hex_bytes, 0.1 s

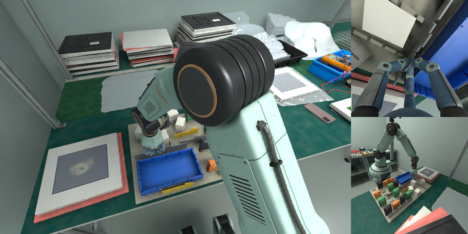R -93 639 354, 1 100 0, 27 0 -96, 0, tips 0 -9 147, 6 5 146, -6 5 146. Base. Camera 1437, 0 75 66, 100 0 0

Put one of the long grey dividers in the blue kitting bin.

81182B76A800800800FFF800800800800800800800800800800800800
